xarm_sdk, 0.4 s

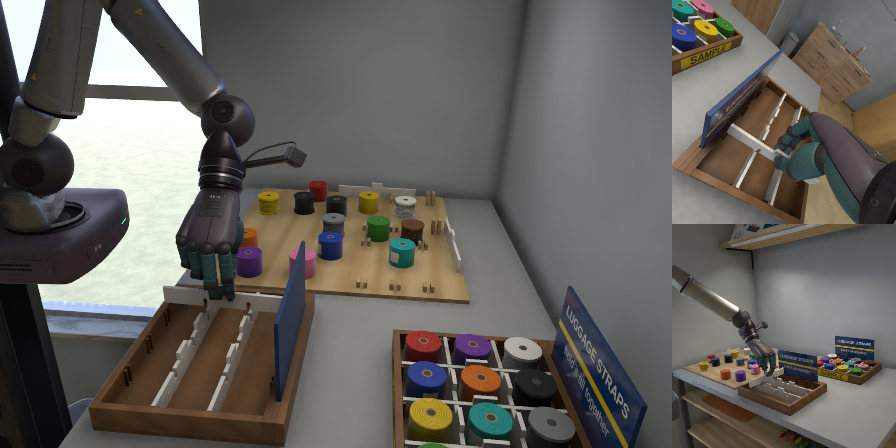R 429 -238 75, 0 0 -100, -8 -100 0, 2, tips 15 38 124, 23 55 126, 7 55 125, -10 41 61, -21 40 55. Base. Camera 576 -857 455, 1 91 -41, 100 0 2
arm.set_servo_cartesian([429.3, -238.2, 75.0, -180.0, 0.1, -4.6])
arm.set_gripper_position(18)
arm.move_thumb(15.1, 37.9, 124.2)
arm.move_index(23.4, 55.0, 125.6)
arm.move_middle(6.5, 54.7, 125.3)
arm.move_ring(-9.6, 40.8, 61.1)
arm.move_little(-21.3, 39.8, 55.2)
base.move(0.0, 0.0, 0.0)

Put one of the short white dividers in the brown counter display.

arm.set_servo_cartesian([429.1, -239.1, 70.2, -180.1, 0.1, -4.6])
arm.set_gripper_position(0)
arm.move_thumb(15.2, 41.9, 123.0)
arm.move_index(23.8, 54.0, 124.7)
arm.move_middle(6.3, 52.7, 125.0)
arm.move_ring(-9.7, 41.0, 61.0)
arm.move_little(-21.0, 39.8, 55.0)
